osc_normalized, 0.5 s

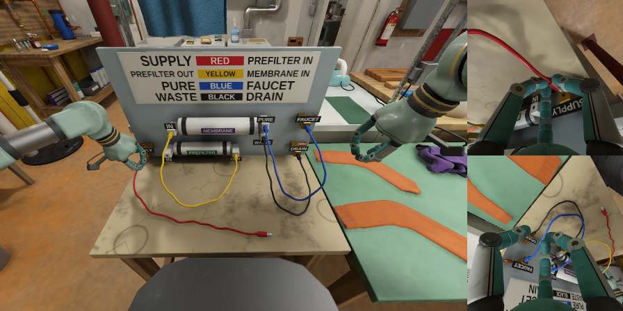R 443 -316 240, 26 14 -95, -22 97 9, 19, tips 0 -35 147, 7 4 147, -7 4 147. L 569 339 75, 25 -13 -96, 16 98 -9, 4, tips 0 21 145, 4 -1 146, -6 -2 147. Base. Head 0 41. Camera 109 0 527, 75 0 -66, 0 -100 0

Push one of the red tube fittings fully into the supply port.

[0.000, 0.000, 0.000, 0.000, 0.000, 0.000, 0.74, 0.000, 0.000, 0.000, 0.000, 0.000, 0.000, 0.000, 0.000, 0.000, 0.065, -0.008, 0.009, 0.000, 0.000, 0.000, 0.45, 0.000, 0.000, 0.000, 0.000, 0.000, 0.000, 0.000, 0.000, 0.000, 0.000, 0.000, 0.000, 0.000, 0.000]
